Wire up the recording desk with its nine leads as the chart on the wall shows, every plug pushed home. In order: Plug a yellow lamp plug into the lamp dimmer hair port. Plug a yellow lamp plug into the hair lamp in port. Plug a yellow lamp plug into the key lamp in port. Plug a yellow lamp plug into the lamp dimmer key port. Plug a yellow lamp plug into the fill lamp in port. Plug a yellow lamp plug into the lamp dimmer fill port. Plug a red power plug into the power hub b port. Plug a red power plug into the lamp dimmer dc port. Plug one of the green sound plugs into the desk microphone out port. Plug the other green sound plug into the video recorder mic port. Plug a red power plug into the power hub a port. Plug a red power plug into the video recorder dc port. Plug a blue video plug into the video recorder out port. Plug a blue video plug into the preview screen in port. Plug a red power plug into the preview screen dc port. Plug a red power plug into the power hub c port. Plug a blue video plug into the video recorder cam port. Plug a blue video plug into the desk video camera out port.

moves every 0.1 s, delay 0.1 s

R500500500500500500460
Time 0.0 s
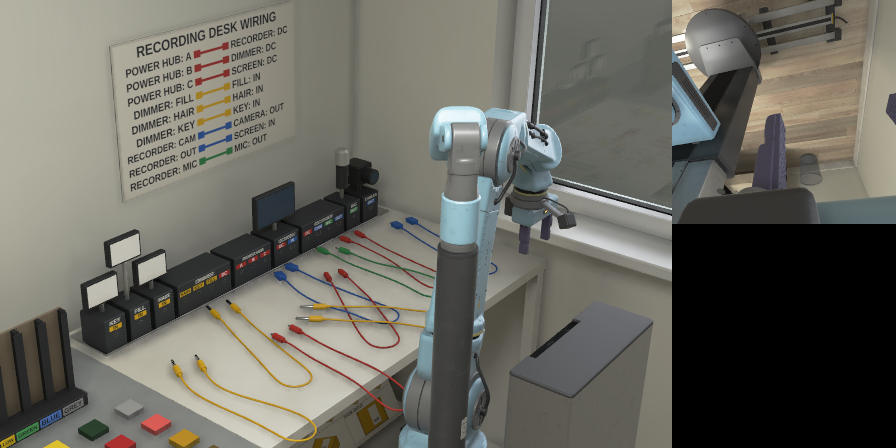C524 R590715701499600500563500578072e558638631

R491503503501501500460
R477507508502501501460
R464511513502502502465
R456514516503503503500
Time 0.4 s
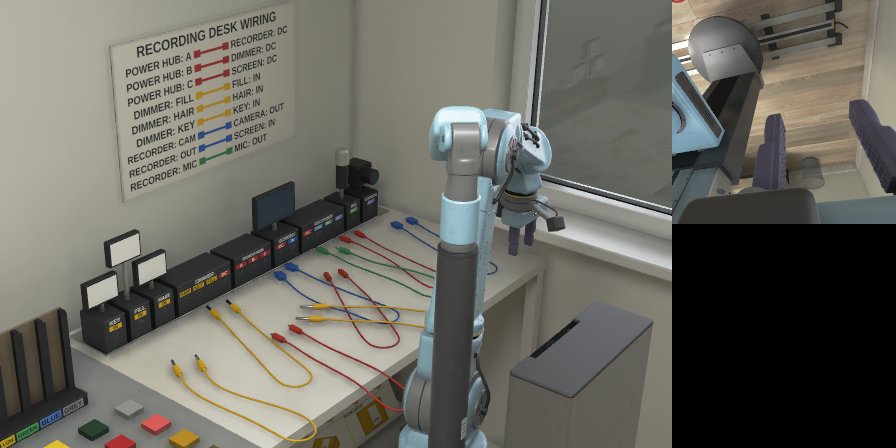C524 R583717703499600502564499577039e557638631

R451516518503503503500
R450516518503503503500
R449516518504504503500
R449516518504504503500
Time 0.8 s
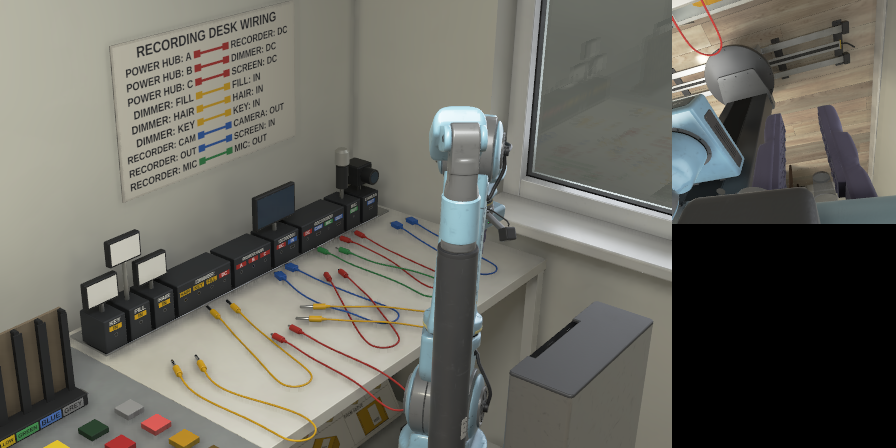C524 R562724710494600506567499574025e554638634

R448516518504503503500
R450516518504503503500
R450516518504503503500
R449516518504503503500
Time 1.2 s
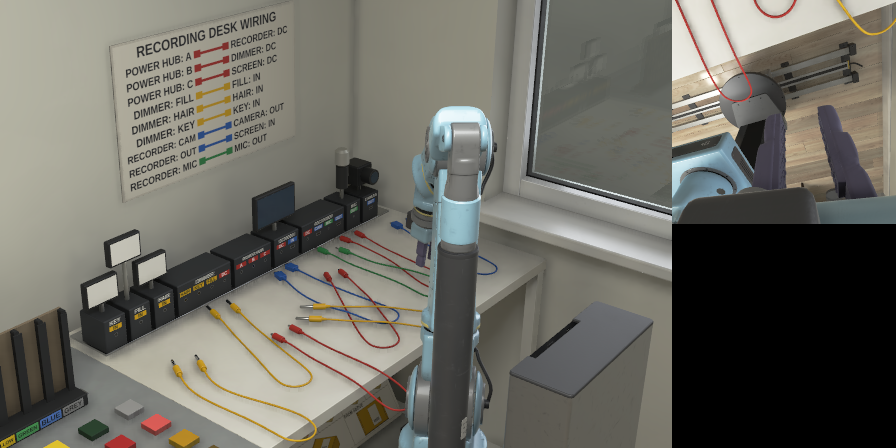C524 R540731718491599512571498570025e550640640

R448516518503503503500
R449516518503504503500
R449516518504504503500
R450516518504503503500
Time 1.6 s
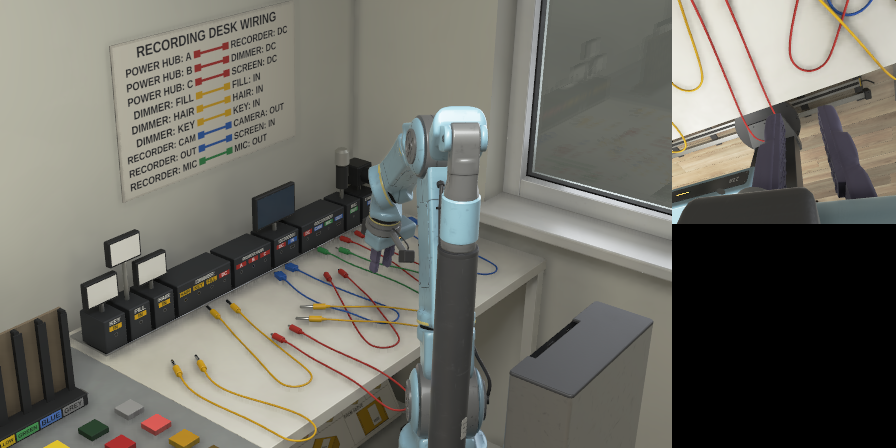C524 R518738725487598517575498566025e544644650

R449516518504503503500
R450516518504503503500e479515522
R451515517504503503500
R450516518504504504500
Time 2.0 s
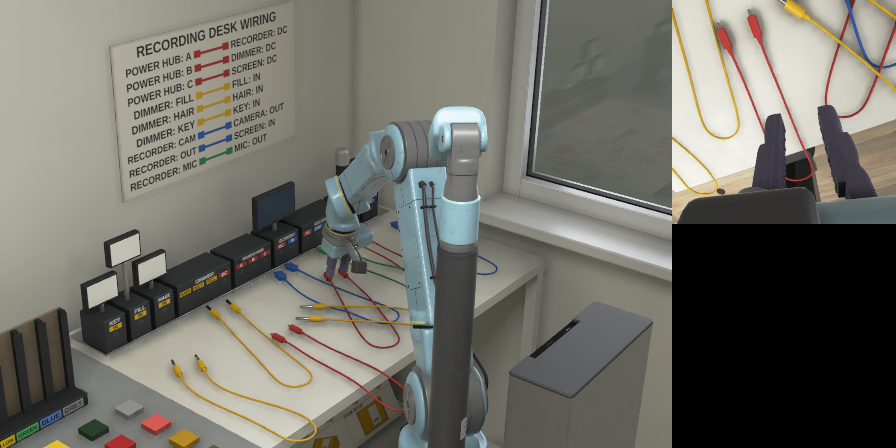C524 R496745733484596523578498563025e534649659

R450517518504504504500
R451518518504504503500
R450518518504503502500
R450519518504503502500
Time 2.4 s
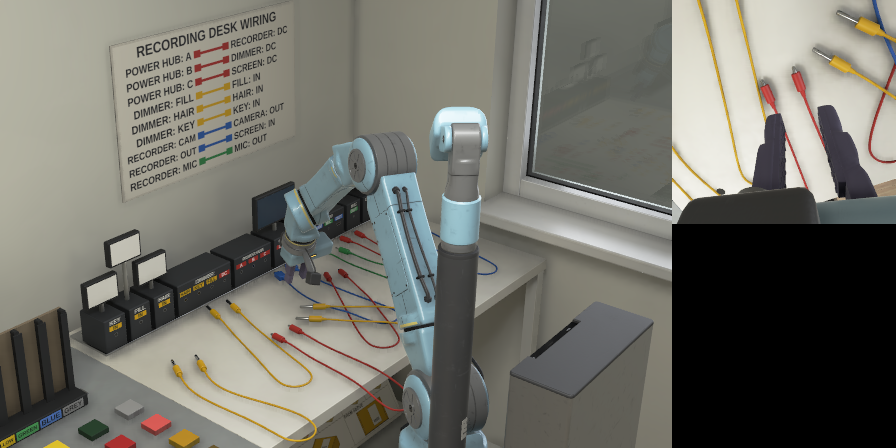C524 R474752740481594529582499558025e521658667

R452519517504503503500
R451521517503503503500
R452521517503503503500
R453520517504503503500
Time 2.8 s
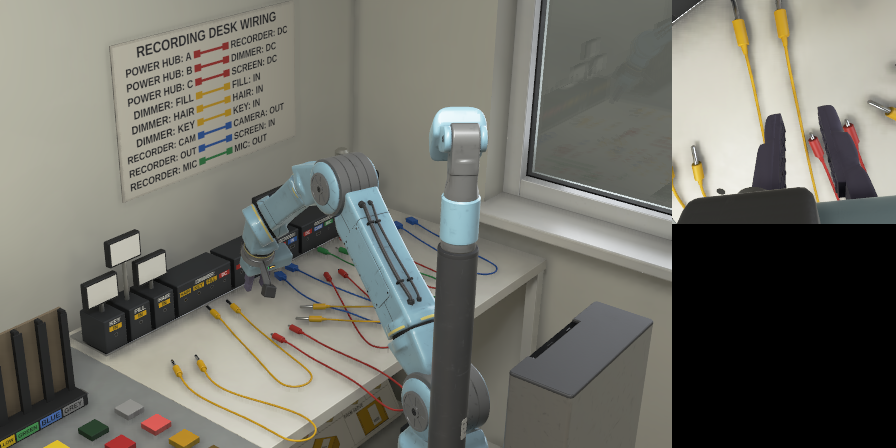C524 R452761747478592534584500554025e505670673

R460517515504503502500
R469514511503502501500
R482508507
hold
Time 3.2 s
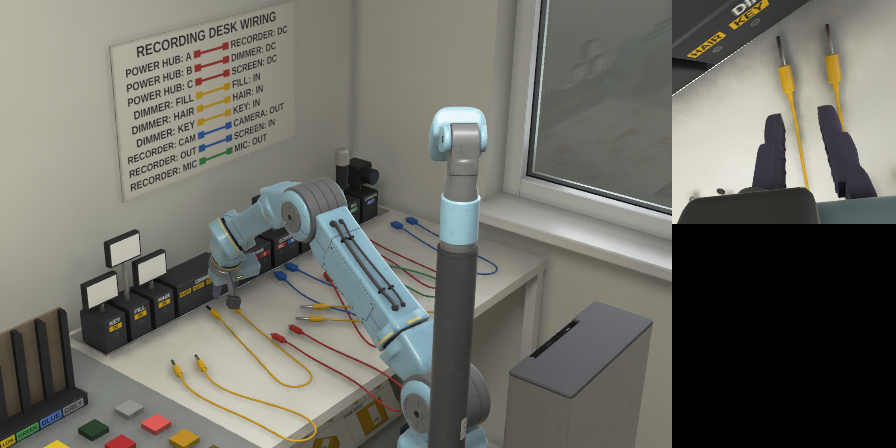C524 R436768752477589539586499551025e492683676

R500500501500500501500
hold
hold
R499507501
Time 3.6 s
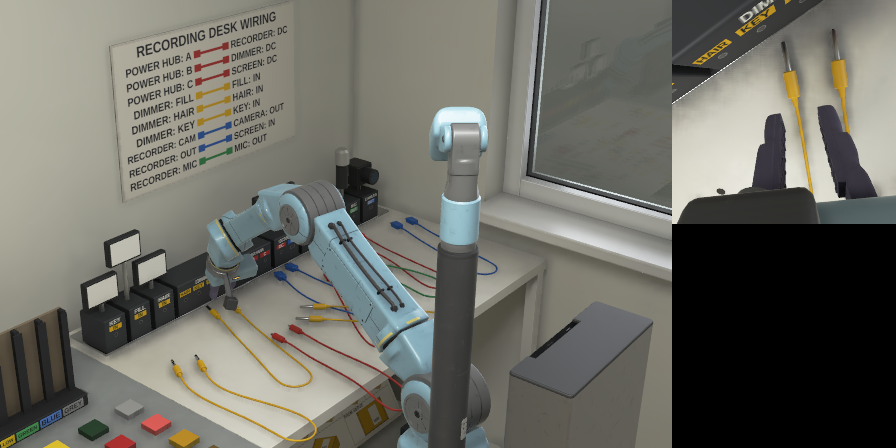C524 R436768753477589539586500551025e491685676

R497520503500499502500
R496528506500498502500
R496528509
R495522509
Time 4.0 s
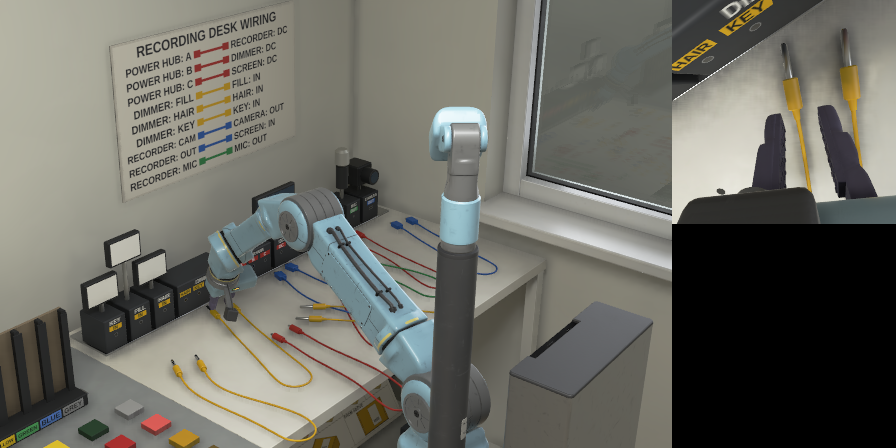C524 R435777755475589538585502553025e491690679

R496517508
R499509505
hold
hold
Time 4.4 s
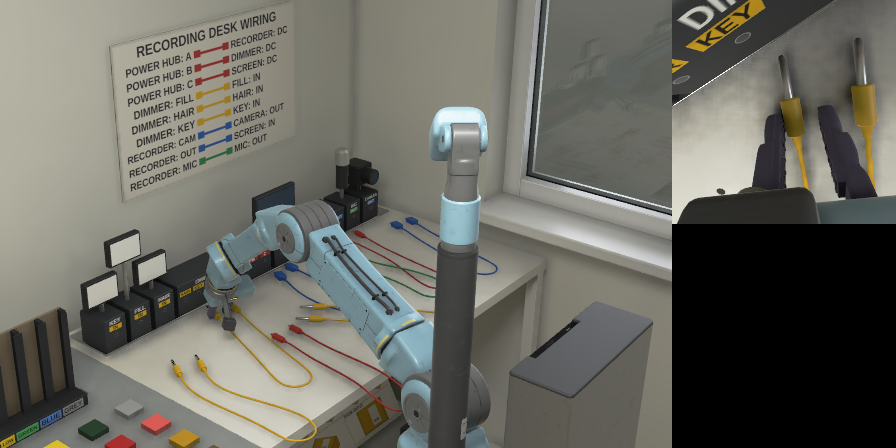C524 R433783758474589538585502553025e489697682

R500500500500500500475
hold
hold
hold
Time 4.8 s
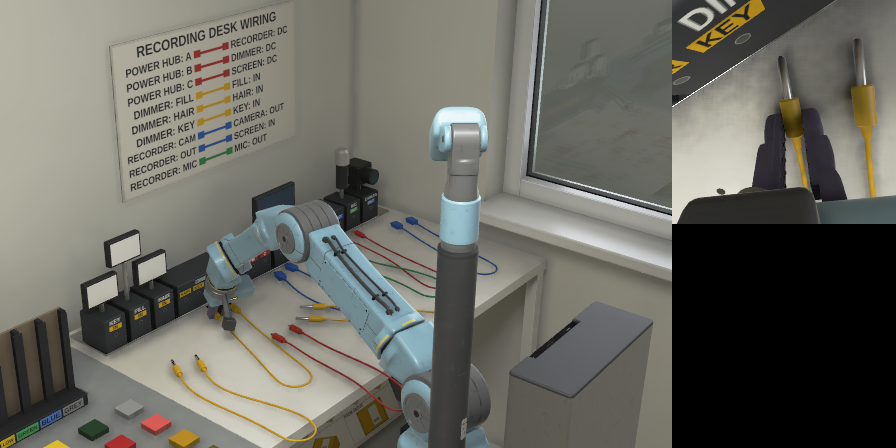C524 R433783758474589538585502553013e489697682

hold
hold
hold
hold
R501490495500498500500
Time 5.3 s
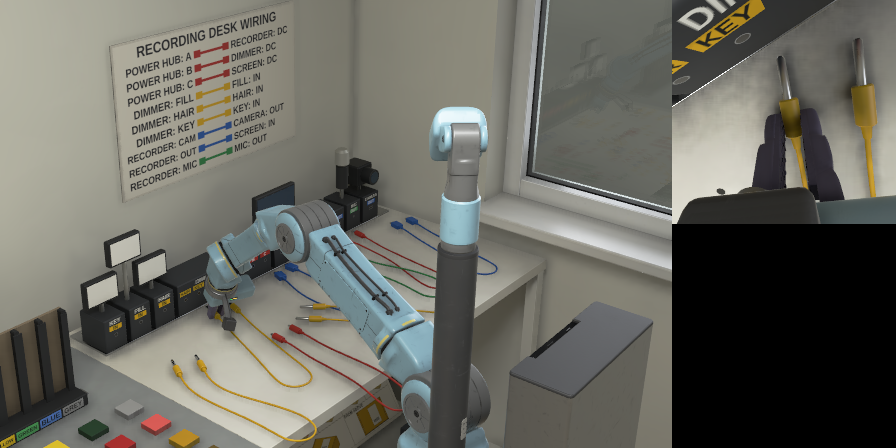C524 R433783758474589538585502553012e489697682

R501481490500495500500
R499481488500490500500
R495490487499485500500
R493495487500483500500
